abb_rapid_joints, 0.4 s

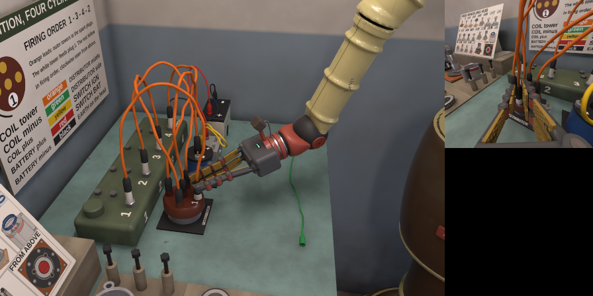R joints 49 7 90 63 145 56 12, 562 -412 900, 90 -32 -29, -33 -94 0, 15. Torso joints 269. Base. Camera 969 184 1471, -51 -65 -55, -78 62 0
MoveAbsJ [49.1,6.7,90.1,62.8,145.2,56.3,11.7], vmax, fine, tool0;
g_MoveTo 15.1;
Set_torso [268.6];
Set_base [0.0,0.0,0.0];

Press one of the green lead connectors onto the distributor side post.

MoveAbsJ [49.1,6.9,90.1,62.7,145.3,56.3,11.7], vmax, fine, tool0;
g_MoveTo 30.1;
